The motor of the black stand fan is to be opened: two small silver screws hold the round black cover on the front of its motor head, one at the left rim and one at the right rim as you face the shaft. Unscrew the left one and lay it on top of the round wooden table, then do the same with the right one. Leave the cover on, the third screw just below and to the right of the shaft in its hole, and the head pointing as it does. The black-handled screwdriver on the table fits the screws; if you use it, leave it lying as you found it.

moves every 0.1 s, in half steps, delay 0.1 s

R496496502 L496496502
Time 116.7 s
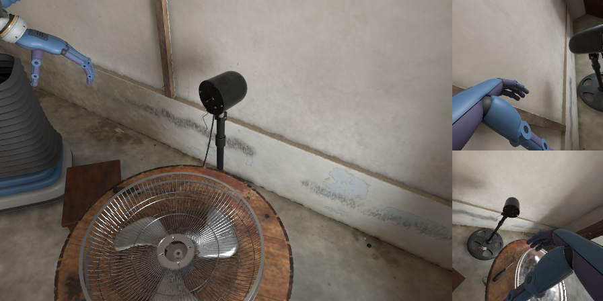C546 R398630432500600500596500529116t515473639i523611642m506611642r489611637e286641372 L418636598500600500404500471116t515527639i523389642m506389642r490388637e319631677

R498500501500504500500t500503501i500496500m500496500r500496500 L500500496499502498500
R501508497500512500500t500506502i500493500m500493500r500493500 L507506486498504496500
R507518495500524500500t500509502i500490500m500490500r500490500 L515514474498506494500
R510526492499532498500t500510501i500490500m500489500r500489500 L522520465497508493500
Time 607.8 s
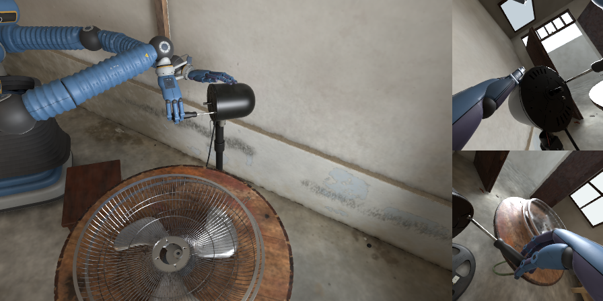C546 R466692471498600500534501406021t512525644i524561643m506561643r489546636e356656426 L501703512554563444431571514019t562380584i527350622m504341627r487353623e351692607

hold
Rr500501499 L477534486
Rr500502498 L476530488
R504500505r500503499 L477528490
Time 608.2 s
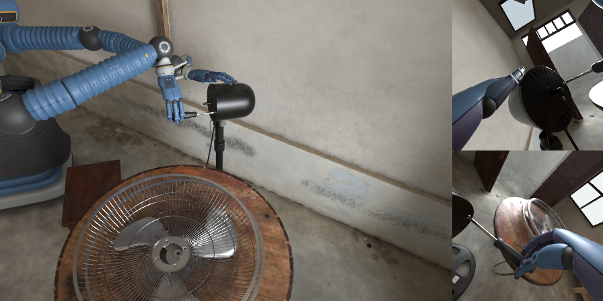C546 R466693471498600500534501406021t513525644i524561643m506561643r490546636e356656426 L501703512554563444431571514019t562380584i527350622m504341627r487353623e351692607

Rr500503499 L477526492
R503498503r500501500 L477526492
Rr500500501 L478524494
L479522496
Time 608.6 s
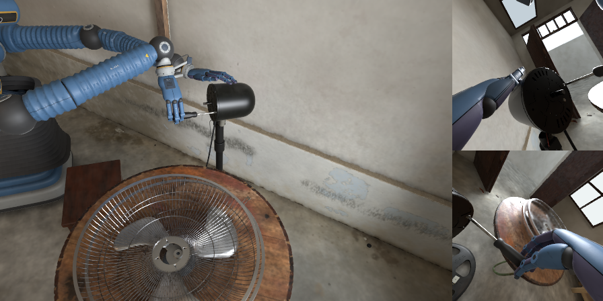C546 R466693471498600500534501406021t513525644i524562643m506561643r490549634e356656426 L500702512551564443429569512018t562380584i528352624m505342628r488354624e351691609

R502498504 L481522495
L481524495r502516509
Rr500498500 Lm493515509r502514508
Rr500497501 L482526492r501514508
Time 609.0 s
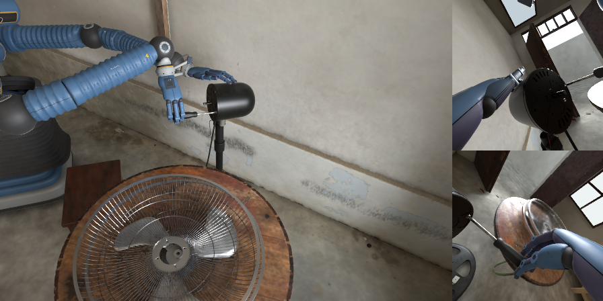C546 R467693471498600500534501406021t513525644i524562643m506561643r490548635e356656426 L499701513551565443428568513016t562380584i528354625m505344629r488356625e351690610

Rr500496501 Lr501513508
Lm492515509
Rr500498499 Lm492514509
Rr500501498
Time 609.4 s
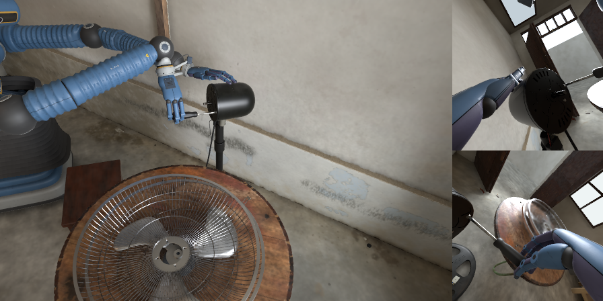C546 R467693471498600500535501406021t514525644i524562643m506561643r490545636e356656426 L499701513550565443427567513016t562380584i528354625m504344629r488355625e351690610

Lr501513507
hold
Lm492514508
hold
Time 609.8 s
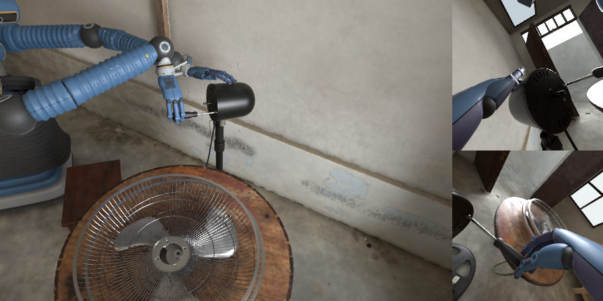C546 R467693471498600500535501406021t514525644i524562643m506561643r490545634e356656426 L499701513550565443427567513017t562380584i528353625m503344629r487356625e351690610

R498498501 Lm492514508
R496498502 Lm492513508r501512507
R496498500 L486526493m492513508
R493498499 L488526492m491513508
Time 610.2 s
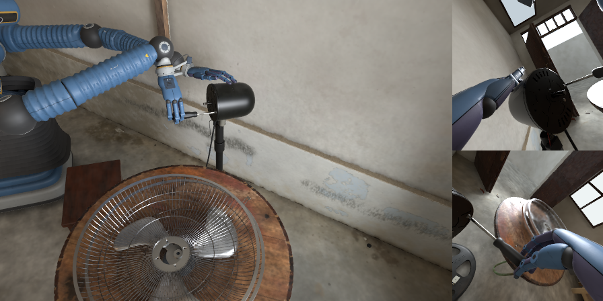C546 R466693471498600500535501406021t514525644i524562643m506561643r490545634e356656426 L499701513550565443428568514017t562380584i528353625m503344629r487355625e351690610

hold
Lm492513508
Lm492513508
hold
Lm492513508
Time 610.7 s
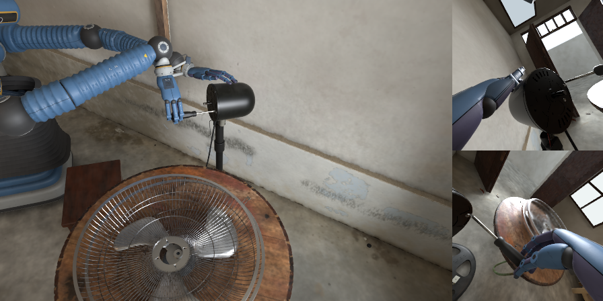C546 R466693471498600500535501406021t514525644i524562643m507561643r490545634e355656425 L500701513551565443428568513016t562380584i528354625m501344629r487356625e351691610

Lm492513508
hold
Lm492513508
Lm492513508
hold
Lm492513508
hold
Lm492513508
hold
R501502502 Lm492514508
hold
Lm492513508
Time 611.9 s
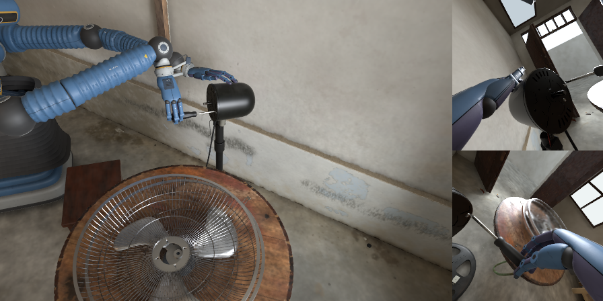C546 R466693471498600500535501406021t514525644i524562643m507561643r490545634e356656425 L500701513551565443428568513016t562380584i528354625m499344629r487356625e351691610

hold
hold
R500490494520498511500e506504504 Lm492514508
R501488487541498522500
R504490479566500529500 Lm491514508
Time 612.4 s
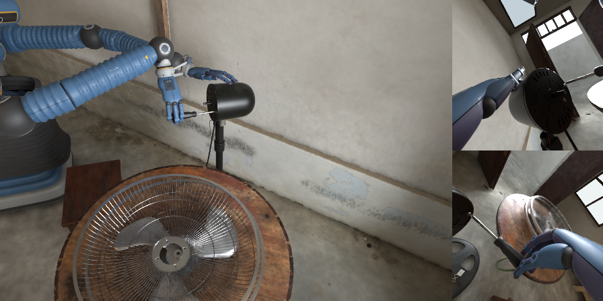C546 R466692471493599510535511407021t514525644i524562643m507561643r490545634e355657425 L500701513551565443428568514016t562380584i528354625m498344629r487356625e351691610

R505504481584504530500e513558484 Lr501512507
R505512481597506531500e513568479
R505514481602506533500e515580483
R503518486604508533500e517586484
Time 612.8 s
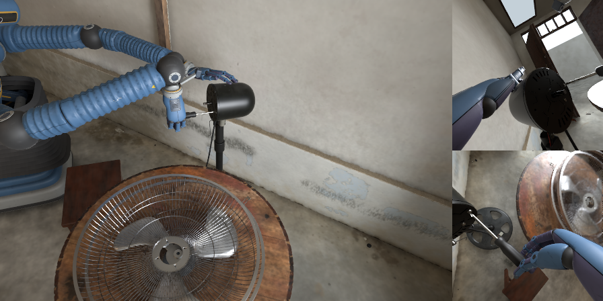C546 R466692470474571565524570433021t514525644i524562643m507561643r490546634e357666421 L500701513551565443428568513016t562380584i529354625m496344629r487356625e351691610

R501522491600508532500 Lm493513508r501512507
R501522493587506527500 L484526493m493513508
R500514496572504522500 Lm492514508
R497508499542504513500
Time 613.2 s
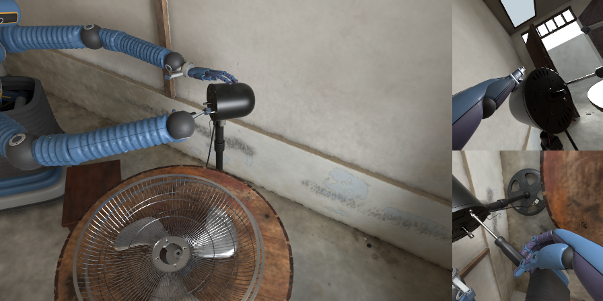C546 R466693470469509595503600491021t514526644i524562643m507561643r490546634e358684417 L500701513551565443428568513017t562380584i529353625m495344628r486356625e351691610

R497502499515502505500
R497494503503500501500 Lm492514508
Lr501512507
R499500503 L484524493
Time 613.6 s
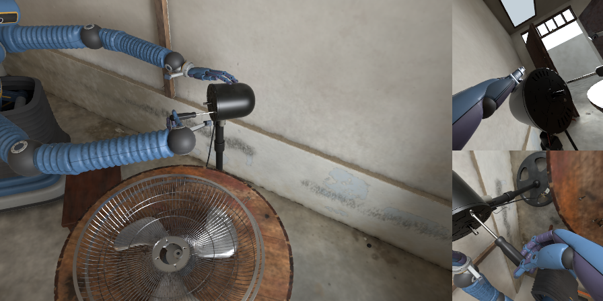C546 R466693469470496595499600504021t514526644i524562643m507561643r490546634e358690415 L500701513550565443428568514016t562380584i529353625m494344628r485356625e351690610

Lm492514508
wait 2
R500502504 Lr501512507
R502502506501500502500
R504500505 Lm492514507
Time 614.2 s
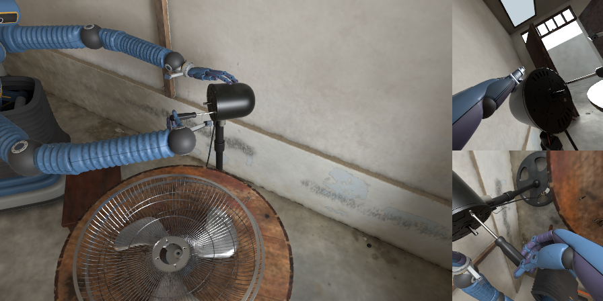C546 R466694469470496595499600504021t514526644i524562643m507561643r490546634e358690415 L500701513551565443428568514016t562380584i529353625m493344629r485356625e351691610

R504496505498500501500
R503496503492500497500
R504496505484500493500
R503490503470498491500e509468522 Lr501512507
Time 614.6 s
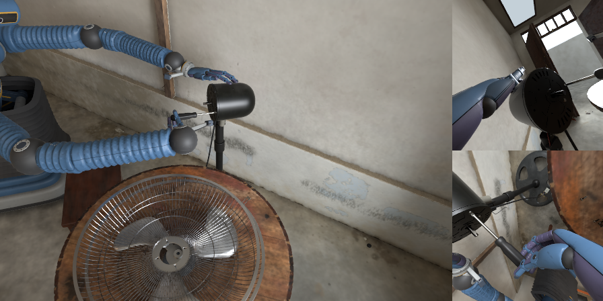C546 R466694470470498595499600502021t513526644i524562643m506561643r490546634e359689416 L500701513551565443428568514016t562380584i529353625m492345628r484356626e351691610

R502486506458498487500e511454521 Lm492514507
R503480507445496482500e506446526 L482524494
R502488510434496477500e505442524
R501480513429496475500
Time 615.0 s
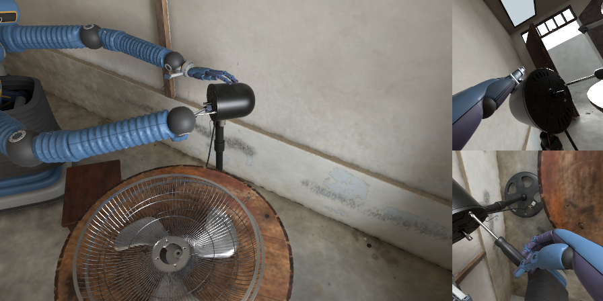C546 R467694470469527591507596474021t513526644i524562643m506562643r490546635e359681418 L499701513550565443428568513016t562380584i529353624m491345628r483356625e351690610

R499484513422496474500r500501501 Lm493513507
R498480516419496473500r500502502 Lr502512507
R499482518422494474500r501503503e499440529
R499488518425494475500r501503502 Lm492514507
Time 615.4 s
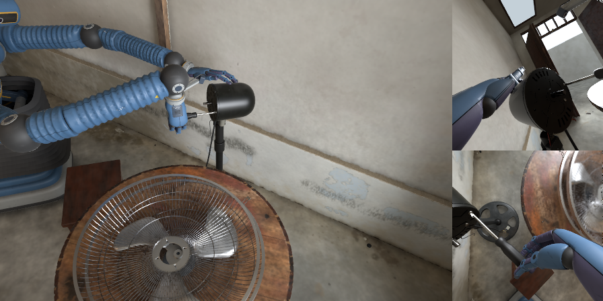C546 R466693471476574562523567429021t513526644i524562643m506562643r489546635e358668421 L499701513551565444428568514015t562380584i529353625m490346629r483357626e351690610

R497490519427494474500
R497494519434496477500t504528497r500502500
R498494516445496482500e508470531
R500496511460496486500
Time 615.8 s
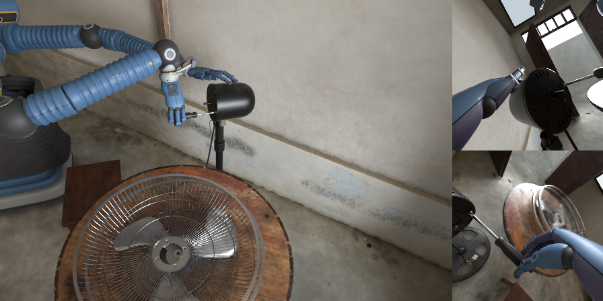C546 R466693471488598516533519408021t513526644i524562643m506562643r490547636e357658426 L499701513551565444428568514015t562380584i529353625m490346628r482357626e351690610

R499496509475498491500
hold
R502498504497498497500
Lm492514507
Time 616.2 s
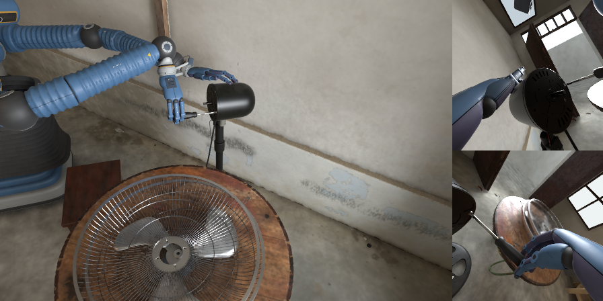C546 R466693472495600496535498406021t513526644i524562643m506562643r490548636e357654429 L499701513551565444428568513015t562380584i529353625m490346629r482357626e351690610

hold
hold
R496496500
R491494499503500501500
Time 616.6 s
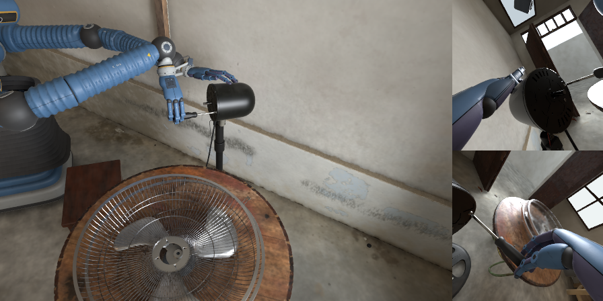C546 R466694472495600496535497406021t513526644i524562643m506562643r490548636e357654428 L499701513551565444428568514015t562380584i529353625m490346629r482357626e351690610

R491494495513500505500r499499499
R496496491530500509500r499497499
R500500485557504518500r499496498e502534480 L484524493
R504502483582506527500r500498499e503546477
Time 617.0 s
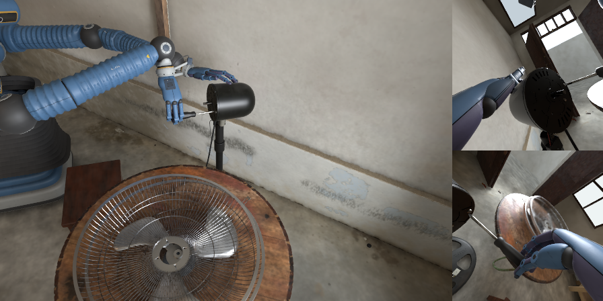C546 R465693471492599506535508407021t513526644i524562643m507562643r489547635e356656426 L499701513551565444428568514015t562380584i529353625m490346629r482357626e351690610

R505504481597506531500r500501500
R506510478604506533500
R504516483607508534500e516588481
R503516486605508535500e516590487
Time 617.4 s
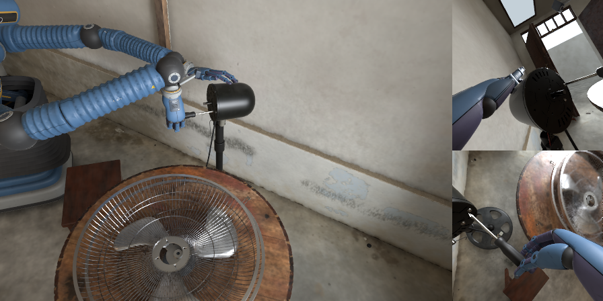C546 R465693471475571565523570432021t513526644i524562643m507562643r489546635e357669419 L499701513551565444428568514015t562380584i529353625m490346629r482357626e351690610

R501514491592506529500e515588489
R501512493575504523500e511580495
R499508498552504515500e507556497
R497504499530502509500
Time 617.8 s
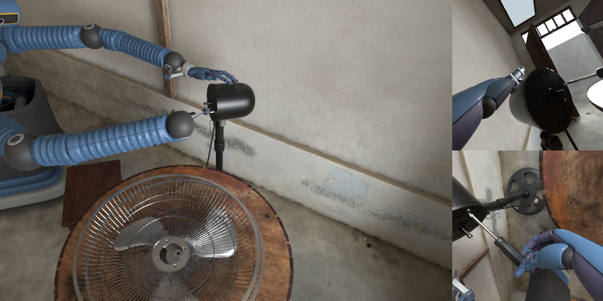C546 R465694470470510595502599490021t513526644i524562643m507562643r489546635e358685416 L500701513551565443428568514015t562380584i529353625m490346629r482357626e351691610

R497498499512500504500
Lr503511506
L484526493m493514507
R499498503
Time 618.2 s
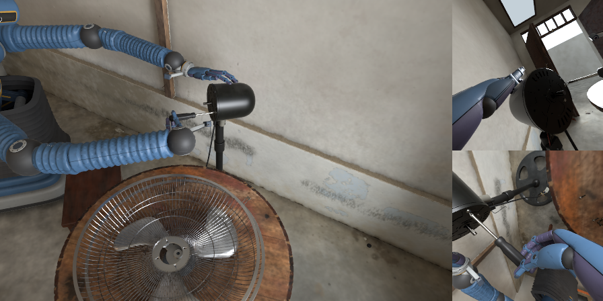C546 R465694469470496595498600504021t513526644i524562643m507562643r489546635e358689414 L500701513550565443428568514015t562380584i529354625m489347629r481358626e351690610

Lm492514507
hold
hold
R500500504
R501502508
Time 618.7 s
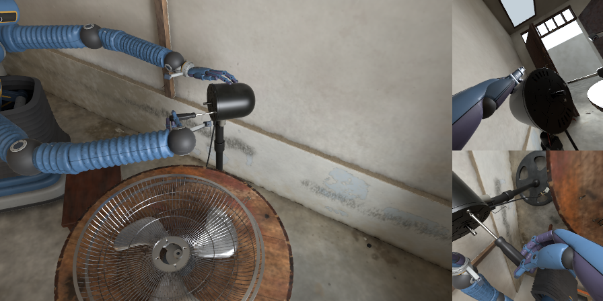C546 R465694469470496595498600504021t513526644i524562643m507562643r489546635e358689415 L500701513551565444428568514015t562380584i529354625m489347629r481358626e351690610

R504502509
R505500507
R504498505492500497500
R503494503484500493500
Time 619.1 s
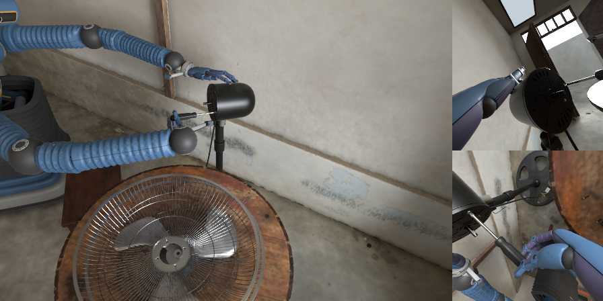C546 R466695471470497595498600503021t513526644i524562643m506562643r489547635e359689416 L500701513551565444428568514015t562380584i529354625m489347629r481358626e351690610

R503486503470498491500
R502484504458498487500
R499482509445498482500
R501482508435496479500r501500501e504442524
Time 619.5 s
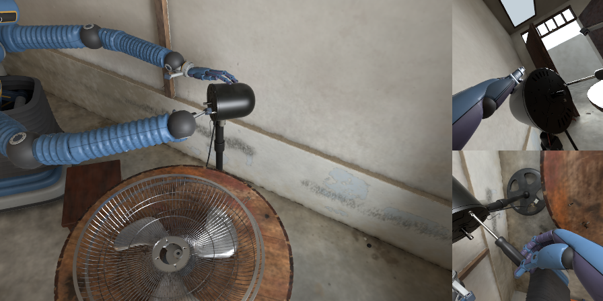C546 R466694471470521593506598479021t513526644i524562643m506562643r489547635e359683417 L500701513551565444428568514015t562380584i529354625m489347629r481358626e351690610

R499480509427494476500e500430526
R500482511424494473500r502501502
R498482516422496474500 L484526493
R497482519422496474500r501501501
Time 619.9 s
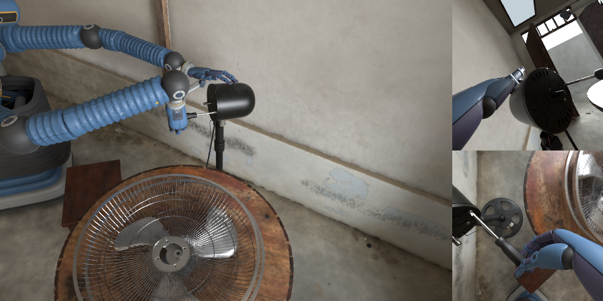C546 R466694471474569568522573435021t513526644i524562643m506562644r490547636e358670420 L500701513551565444428568514015t562380584i529354625m489347629r481358626e351691610

R498484516422494474500r500501500e502446532
R498490516425494475500e503450533
R498490516434496477500e505458533
R498494516445496482500r499500500
